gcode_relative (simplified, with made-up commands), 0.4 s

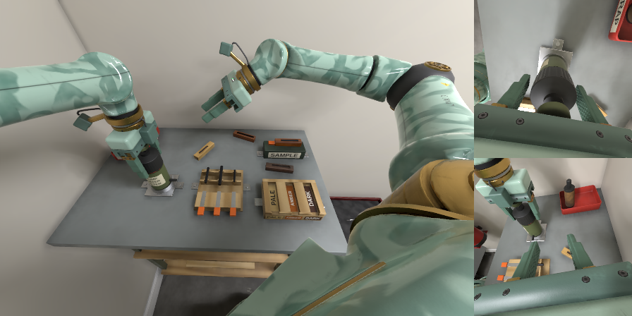R 539 -231 193, 38 72 -58, 88 -47 -1, 47. L 540 -48 112, -1 0 -100, 75 -67 -1, 74. Base. Head -37 47. Camera 160 -48 451, 55 -41 -73, -60 -80 0

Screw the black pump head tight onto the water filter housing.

T2 G91 G1 X-0.4 Y-0.5 Z-0.4 A0.0 B0.0 C0.2 S39.9
